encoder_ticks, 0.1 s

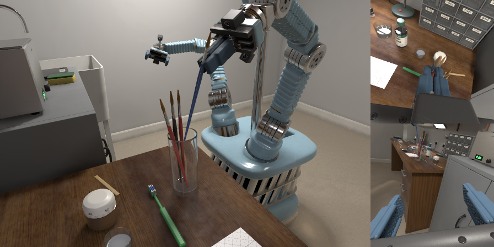R joints -45 -30 -58 105 41 75 68, 374 -313 161, 42 90 -7, 85 -37 37, 94. L joints 27 -1 19 63 -16 52 -1, 542 466 290, 85 20 -48, 27 -96 7, 6. Torso joints 239. Camera 789 877 391, -38 -82 -43, -89 44 -5
1539,1703,1389,3243,2517,2902,2817,94,2357,2037,2259,2765,1863,2640,2040,6,239

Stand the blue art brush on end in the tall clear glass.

1538,1703,1389,3243,2517,2902,2817,94,2343,2098,2267,2702,1831,2709,2050,0,239
